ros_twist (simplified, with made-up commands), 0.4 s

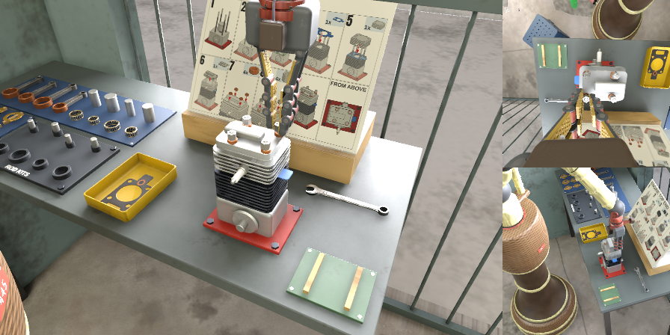R 608 160 226, 0 0 -100, -76 66 0, 12. Camera 403 -329 542, 24 75 -62, 95 -31 -1

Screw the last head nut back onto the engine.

twist: {linear: {x: 0.000, y: 0.001, z: -0.001}, angular: {x: -0.02, y: 0.01, z: -0.08}}
gripper: {position: 0.027}
